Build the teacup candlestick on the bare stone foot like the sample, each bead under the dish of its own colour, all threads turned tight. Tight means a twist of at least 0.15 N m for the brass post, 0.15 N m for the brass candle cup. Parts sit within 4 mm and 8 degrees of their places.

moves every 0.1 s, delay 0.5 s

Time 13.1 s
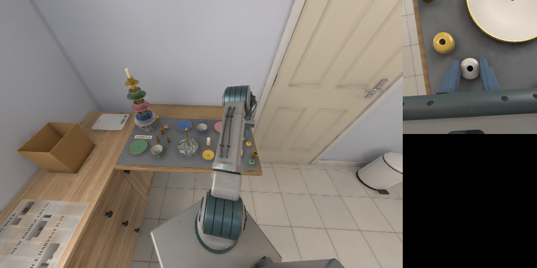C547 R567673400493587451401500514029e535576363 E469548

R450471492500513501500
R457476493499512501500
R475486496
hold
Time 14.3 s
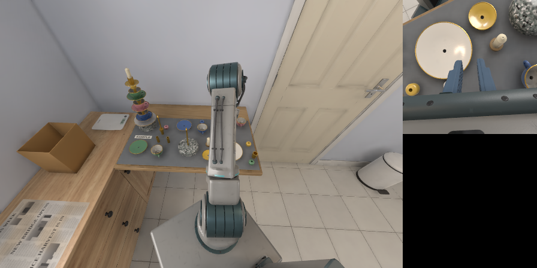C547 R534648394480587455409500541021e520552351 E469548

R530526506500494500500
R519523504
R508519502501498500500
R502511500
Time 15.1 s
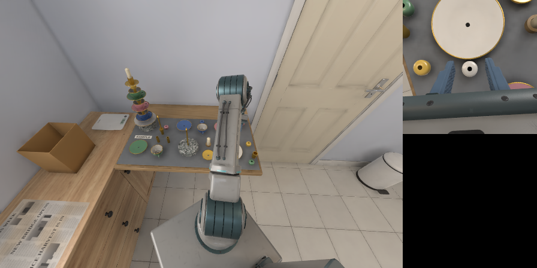C547 R552664398485587452405500530046e529566359 E469548

R499510500
R499519500
R499524500
R500520500
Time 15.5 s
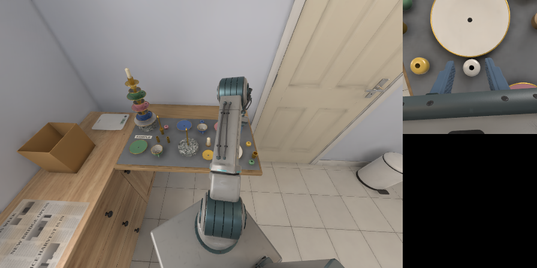C547 R552666398485587453404500529046e529567360 E469548

R500512500
hold
R499500500
R499500499500500500475
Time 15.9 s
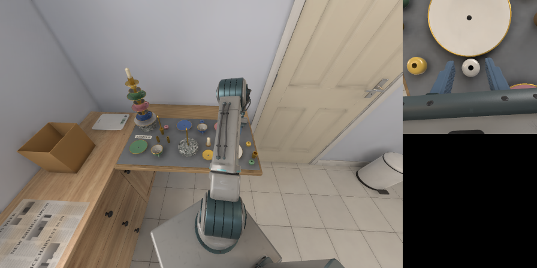C547 R552669398486587453404500529046e529569361 E469548

hold
R500500500
hold
hold
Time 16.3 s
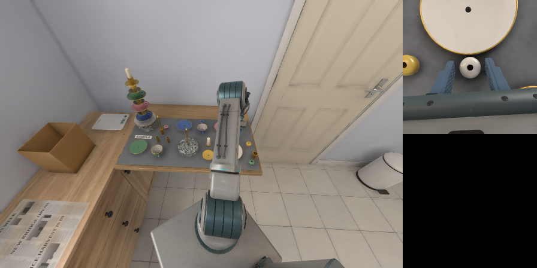C547 R552675398486587453404500529046e530572362 E469548

hold
R500493500500500500504
R500488500
R500485500
R500488500
R500492500
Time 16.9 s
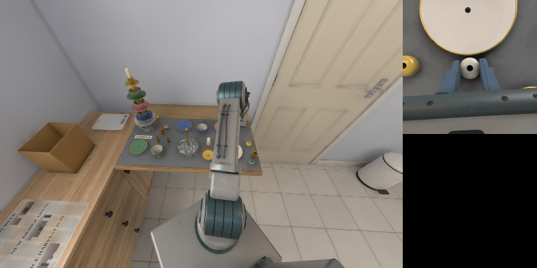C547 R552675398486587453404500529029e530572362 E469548

hold
hold
hold
R498486500
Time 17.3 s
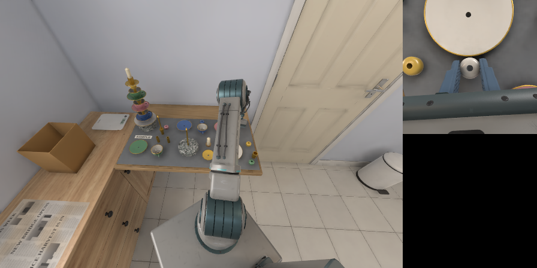C547 R552670398486587453404500529029e529570361 E469548

R494472499500501500500
R478462496500506500500
R461464493500510500500
R449465492499513500500
R447466491499513500500
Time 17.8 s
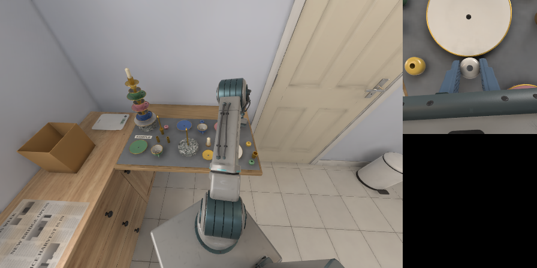C547 R552669398486587452404500529029e529569361 E469548

R447466490500513501500
R447466490500513501500
R447466491500513501500
R448467491499513501500
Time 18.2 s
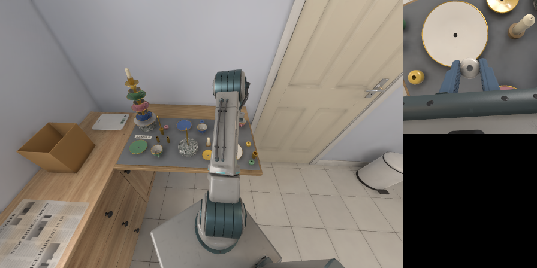C547 R541655396482587454407500537029e525559356 E469548

R448467491500513500500
R448467491500513500500
R449468492500513500500
R454473493499512501500
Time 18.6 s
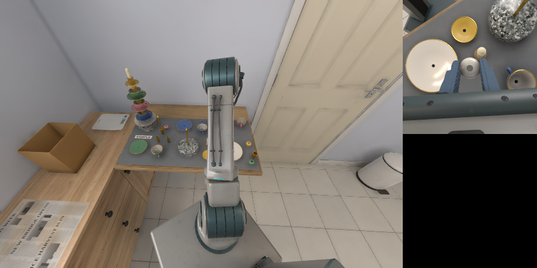C547 R517640392473587459417500556029e514544344 E469548

R468487495500508501500
R482502497500504501500
R494507499
hold
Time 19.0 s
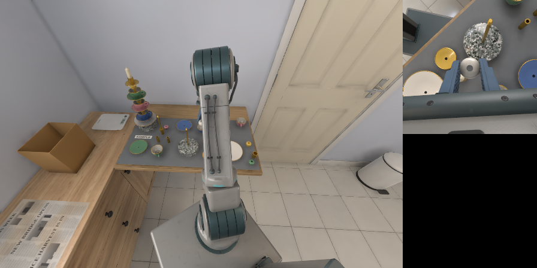C547 R499628389467587464427500568029e509537335 E469548

R500501500
hold
hold
R493502492
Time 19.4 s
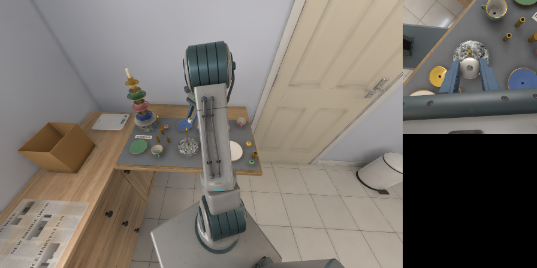C547 R487625387462587467434500575029e505533329 E469548

R486504485
R484508485
R489510490
R495507495
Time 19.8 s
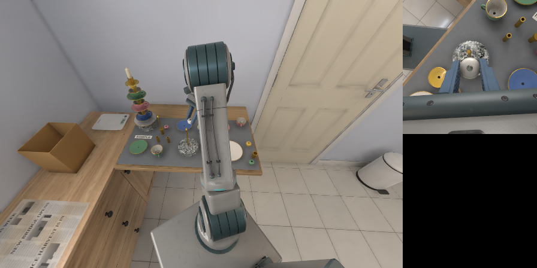C547 R487625387462587467434500575029e505533329 E469548

R499502498
hold
hold
hold
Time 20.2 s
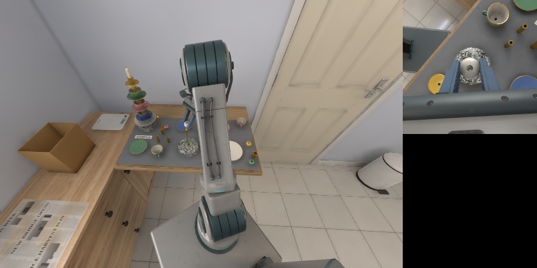C547 R483628383462587467434500575029e504532327 E469548

R500501500
R500503500
R500505501
R500505501
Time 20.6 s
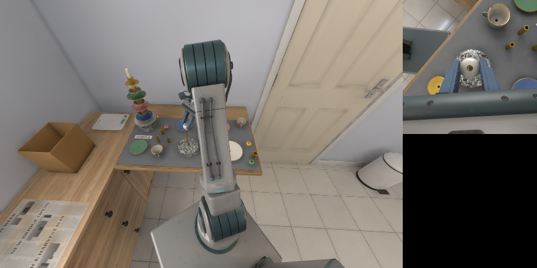C547 R482629382462587467434500575029e504532327 E469548

R500505500
R500505499
hold
R500502500
hold
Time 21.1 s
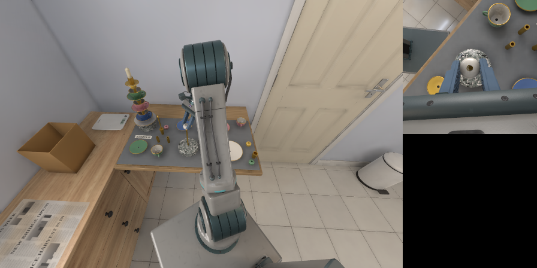C547 R482630382462587467434500575029e504532327 E469548

hold
hold
R501511500
R501524500
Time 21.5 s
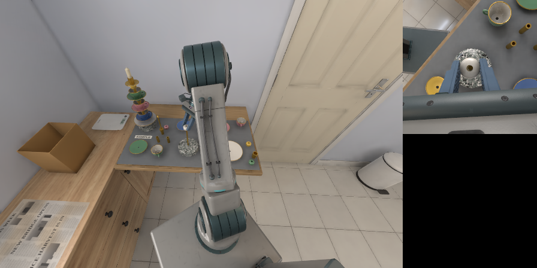C547 R482632382462587467434500575029e503533328 E469548

R500534500
R501536500500501499500
R501536500
R501537500
R501537500
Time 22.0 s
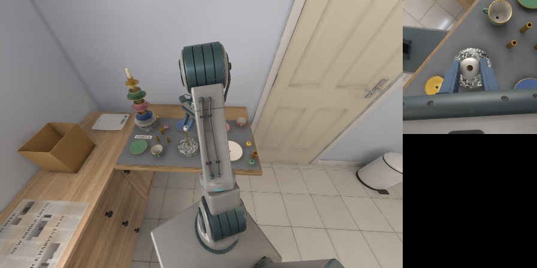C547 R482634382462587467434499575029e503533329 E469548

R501536500
R501531500
R501525500
R501514500
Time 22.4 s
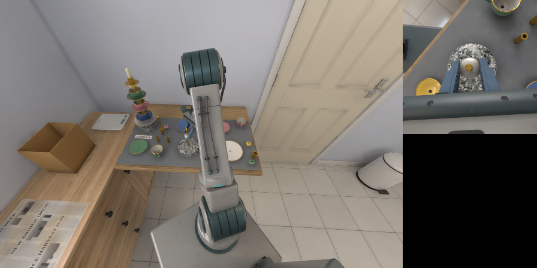C547 R482649382462587467434500575029e502538336 E469548

hold
hold
hold
R501500500
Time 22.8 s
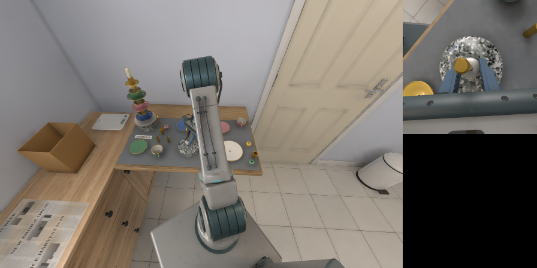C547 R482663382462587467434500575029e501546344 E469548

R501502499
R502504499
R500500500
R501497500
hold
R501499500
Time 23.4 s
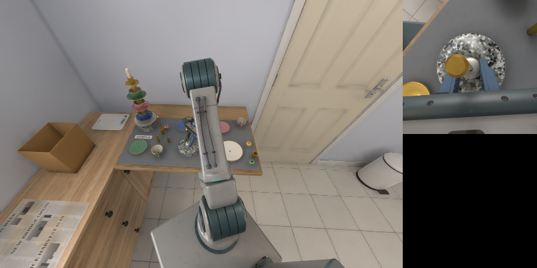C547 R482665382462587467434500575029e501547345 E469548

hold
hold
R501500500500500500515
hold
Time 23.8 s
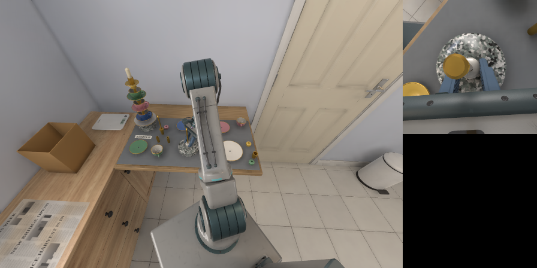C547 R482665382462587467434500575029e501547345 E469548

hold
hold
hold
hold
R508490507
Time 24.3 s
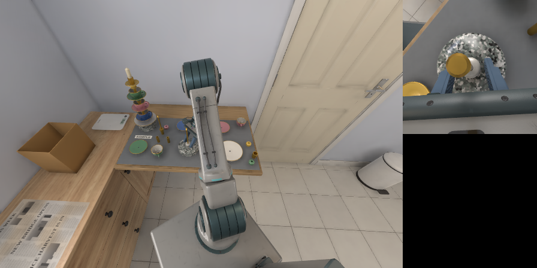C547 R482665382462587467434500575044e501547345 E469548

R517480512501499500495
R531475513504496501500
R540478507508492502494
R547481502511488503500
R550485498513486503493
R552488496514486504500
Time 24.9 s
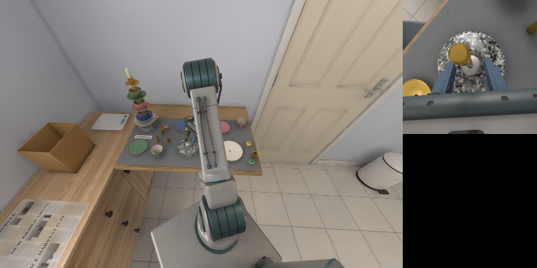C547 R484663383462587467434500575043e502547345 E469548

R552490495514486504494
R551492496514486503500
R550496496514485503500
R549501496513485505500
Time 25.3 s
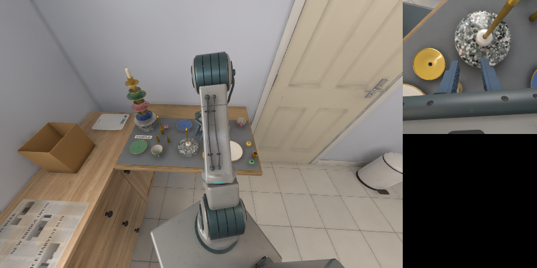C547 R500654386463589473426490566025e509542341 E469548

R549505495512486508500
R549509495511486509500
R548512495511486510500
R547515495511485510500
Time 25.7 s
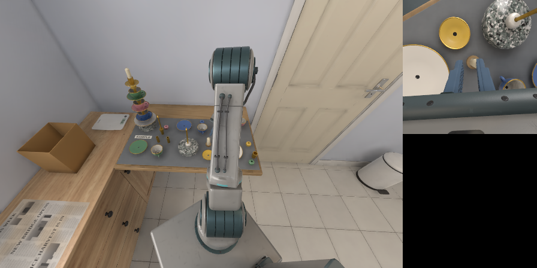C547 R520651384463592484416474547019e520537335 E469548

R547517495511486509500
R545517494511487509500
R540516495510488508500
R527517497507492505500
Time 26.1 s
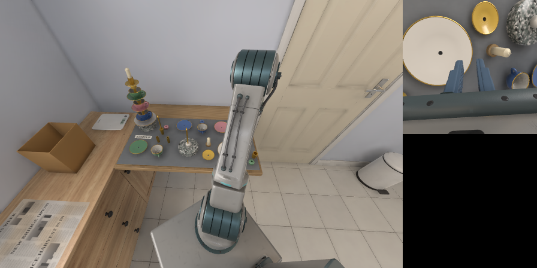C547 R540653382456589491412459524019e533538334 E469548

R513518499503496502500
R503512499
R501505499
R500500500501500500500
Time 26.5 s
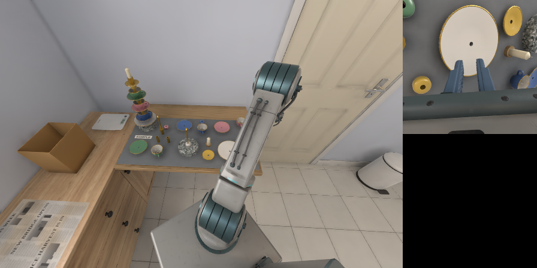C547 R560660379445583495417444498019e554548336 E469548

hold
hold
R500500500
R499504500499500502500
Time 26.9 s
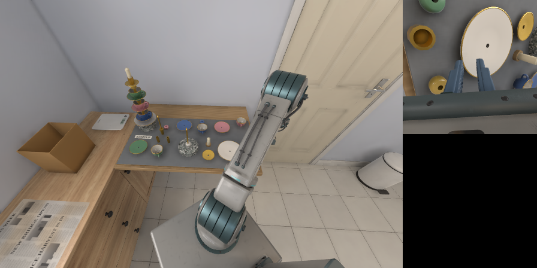C547 R564665379443582495418443493019e558552338 E469548

R499511499499500507500
R498517499498500511500
R498519499498500512500
R496515499499500510500
R494509498
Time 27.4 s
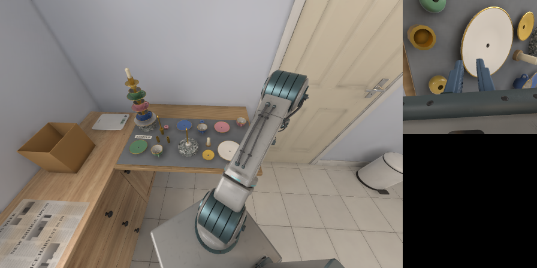C547 R564665379443582496418443493019e559553338 E469548

R492504499500500502500
R490501499
R492501500
hold
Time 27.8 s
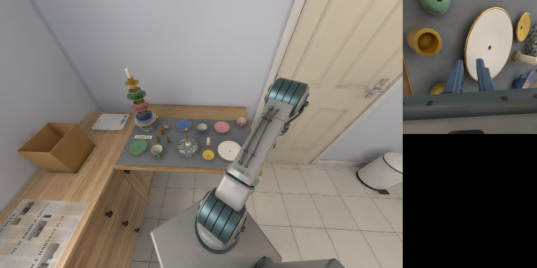C547 R563671379433574494426433494019e564560340 E469548

R498501499500500500493
R500502500
R500502500500500500488
R501501500
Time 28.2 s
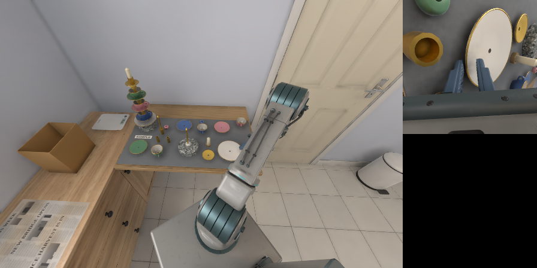C547 R560673378430571494429429494019e566563341 E469548

hold
hold
R501498500499500501500
R501494500499500504500
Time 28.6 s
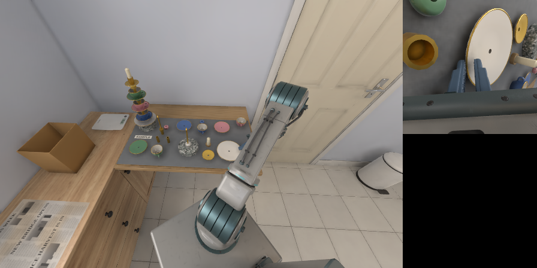C547 R560674378430571494429430494013e566563341 E469548

R500489500499500507500
R499486500499500509500
R499484500499500509500
R498484500500501509500
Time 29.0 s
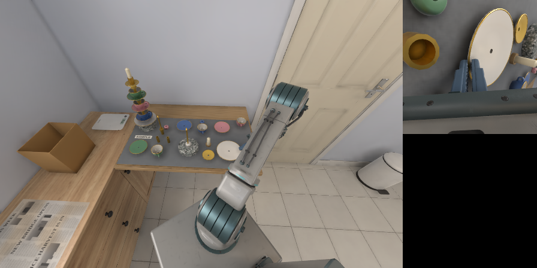C547 R560673378429570494430429494005e567564341 E469548

R498488500500501507500
R499493500
hold
R500499500500500501500
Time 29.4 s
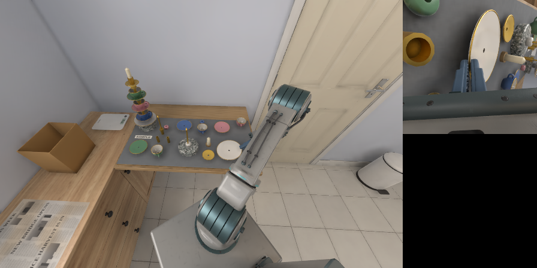C547 R559669378422563493438422495004e568565341 E469548

hold
R500497500500500502500
R499486500499500507500
R499473500499500511500
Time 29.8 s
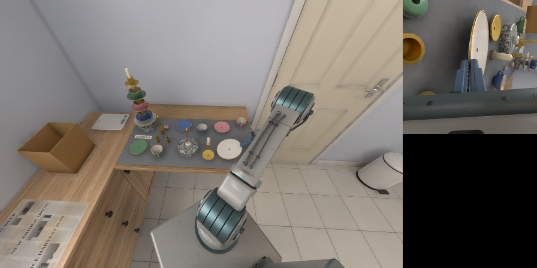C547 R559665378418557493443418496003e570565339 E469548

R500461500500500510500e498490494
R498455501500500506500e491479491
R487454501500501503500
R475456501500503503500
R465459500500505504500
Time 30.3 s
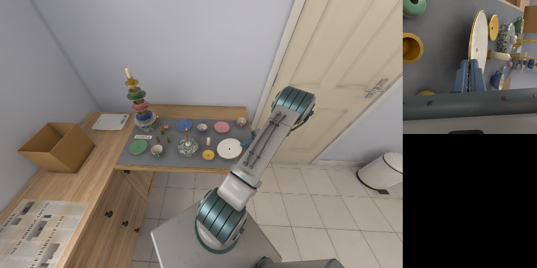C547 R559663378416554493446416496003e571566339 E469548

R459462501500506505500
R457465501500506505500
R456468501500506505500
R454472501500506505500
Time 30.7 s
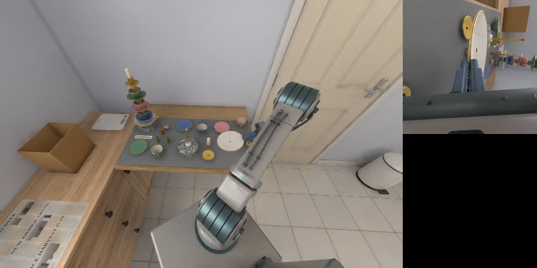C547 R557647378411546493454411497003e569559335 E469548

R451477501500506505500
R449484501500506504500
R448491500500506504500
R447497500500506505500
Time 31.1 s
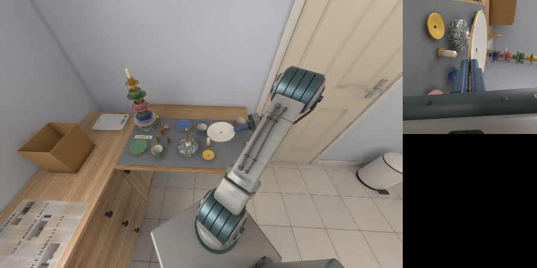C547 R540630379409541501459409500003e557543327 E469548

R449500500500505505500
R460503500500504503500
R472504500500503502500
R486503500
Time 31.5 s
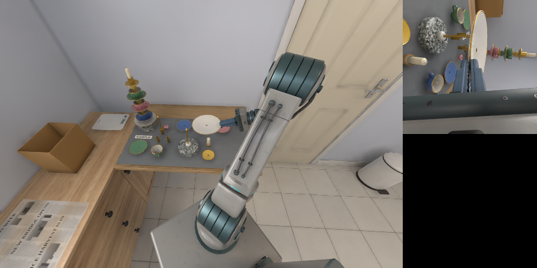C547 R520622379407536509465407503003e548535323 E469548

hold
hold
hold
hold
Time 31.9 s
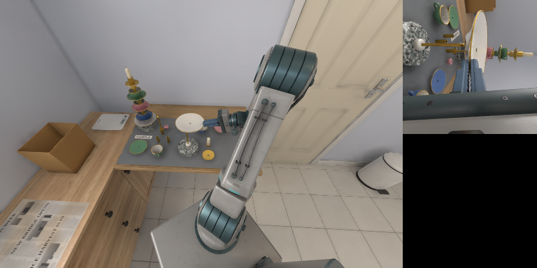C547 R503623379406531515469405505003e543533322 E469548

R500505500502500500500
R500510499503500499500
R500512499503500499500
R500510499502500499500
R500506499
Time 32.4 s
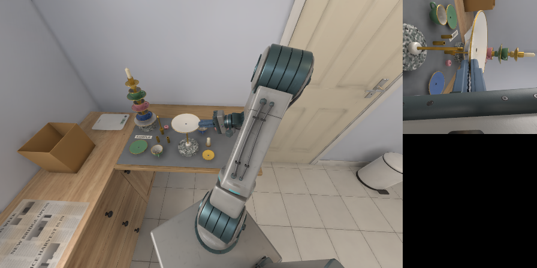C547 R499623379406530516470405506003e542533323 E469548

R500502499
hold
hold
hold
